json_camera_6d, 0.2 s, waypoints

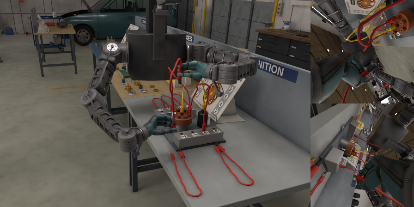R 78 102 1156, 100 4 8, -4 -60 80, 10, tips 15 31 125, 21 57 126, 3 55 126, -13 56 122. L 110 -131 1153, -98 4 22, -18 38 -90, 9, tips 16 -36 123, 22 -60 125, 4 -60 125, -13 -56 122. Base. Camera 1500, 2 -92 -39
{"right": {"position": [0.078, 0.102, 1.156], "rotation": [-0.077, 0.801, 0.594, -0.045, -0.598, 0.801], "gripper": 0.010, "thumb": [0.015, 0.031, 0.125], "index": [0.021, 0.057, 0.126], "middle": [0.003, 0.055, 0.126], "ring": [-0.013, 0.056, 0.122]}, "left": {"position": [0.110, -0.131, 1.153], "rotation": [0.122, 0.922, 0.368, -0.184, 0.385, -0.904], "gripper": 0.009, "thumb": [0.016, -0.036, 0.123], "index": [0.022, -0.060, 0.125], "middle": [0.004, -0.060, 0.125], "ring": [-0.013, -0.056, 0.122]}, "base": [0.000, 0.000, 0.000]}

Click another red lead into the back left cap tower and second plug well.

{"right": {"position": [0.078, 0.102, 1.156], "rotation": [-0.077, 0.801, 0.594, -0.045, -0.597, 0.801], "gripper": 0.000, "thumb": [0.017, 0.051, 0.120], "index": [0.020, 0.047, 0.123], "middle": [0.004, 0.053, 0.124], "ring": [-0.013, 0.050, 0.122]}, "left": {"position": [0.110, -0.132, 1.152], "rotation": [0.122, 0.923, 0.366, -0.184, 0.384, -0.905], "gripper": 0.000, "thumb": [0.017, -0.054, 0.116], "index": [0.020, -0.048, 0.121], "middle": [0.004, -0.055, 0.123], "ring": [-0.013, -0.055, 0.122]}, "base": [0.000, 0.000, 0.000]}
